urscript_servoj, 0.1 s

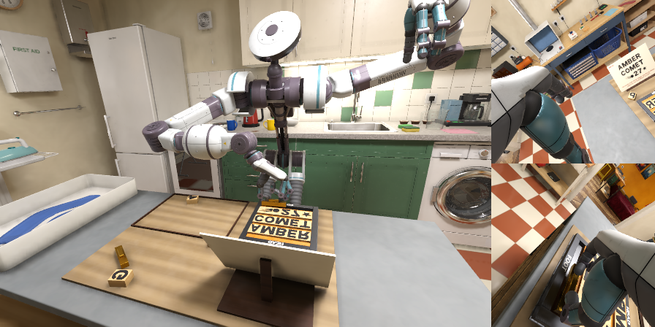R joints 93 39 -86 125 61 -54 -8, 521 69 869, 21 0 -98, -3 100 -1, 19, tips 25 30 134, 25 84 135, 8 56 78. L joints 41 105 18 118 101 -80 32, 535 451 1346, 0 0 -100, -100 0 0, 119, tips 21 14 152, 30 -130 154, 6 -130 154. Torso joints 449. Base. Camera 1287 231 1288, -90 -31 -32, -31 95 -5
servoj([1.6150, 0.6762, -1.5061, 2.1853, 1.0716, -0.9395, -0.1414]) # right
rq_move(214) # right
set_thumb([0.025, 0.030, 0.134]) # right
set_index([0.025, 0.084, 0.135]) # right
set_middle([0.008, 0.056, 0.078]) # right
servoj([0.7242, 1.8320, 0.3200, 2.0510, 1.7560, -1.4008, 0.5536]) # left
rq_move(0) # left
set_thumb([0.021, 0.014, 0.152]) # left
set_index([0.030, -0.130, 0.154]) # left
set_middle([0.006, -0.130, 0.154]) # left
set_torso([0.449])
set_base([0.000, 0.000, 0.0000])

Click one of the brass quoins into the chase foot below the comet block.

servoj([1.6097, 0.6763, -1.5079, 2.1844, 1.0697, -0.9370, -0.1406]) # right
rq_move(247) # right
set_thumb([0.026, 0.055, 0.124]) # right
set_index([0.030, 0.061, 0.124]) # right
set_base([0.000, 0.000, 0.0001])
